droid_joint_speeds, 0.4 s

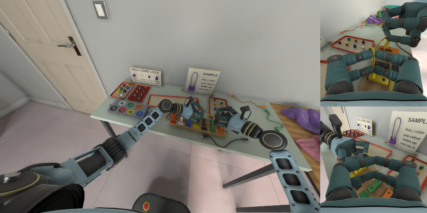R joints 3 36 -3 115 80 -44 51, 542 -172 111, 68 69 -24, 72 -70 0, 0, tips 19 -3 109, 19 6 111, -19 5 110, -19 -5 110. L joints 35 4 -36 77 80 -49 32, 557 -126 74, 25 -94 -25, -97 -25 0, 0, tips 19 8 108, 19 -8 108, -19 -7 107, -19 7 107. Torso joints 588. Base. Camera 130 18 512, 69 16 -71, 22 -97 0

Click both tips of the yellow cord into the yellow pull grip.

[0.00, 0.00, 0.00, 0.00, 0.00, 0.00, 0.00, 1.00, 0.000, 0.000, 0.000, 0.000, 0.000, 0.000, 0.000, 0.000, 0.000, 0.000, 0.000, 0.000, -0.04, 0.05, -0.02, 0.15, -0.06, 0.00, 0.11, 0.80, 0.000, 0.019, 0.005, 0.000, -0.022, 0.008, 0.000, -0.025, 0.006, 0.000, 0.023, 0.007, 0.001, 0.000, 0.000, 0.000]
